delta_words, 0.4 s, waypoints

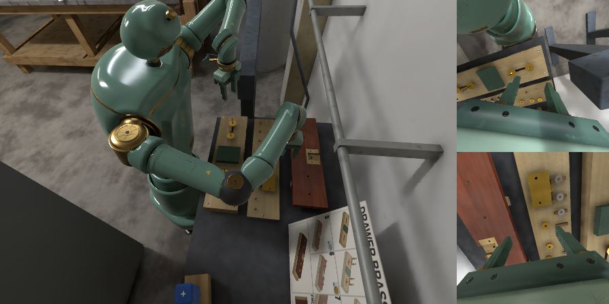R 164 700 472, 0 100 0, -99 0 12, 88. L -31 592 716, 0 100 0, 62 0 79, 50. Base. Camera 811, -5 82 57, 100 6 0

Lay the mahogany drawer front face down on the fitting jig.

R right 92 down 20 away 34 tipaway 0 L right 1 down 1 tipaway 0 B500500500
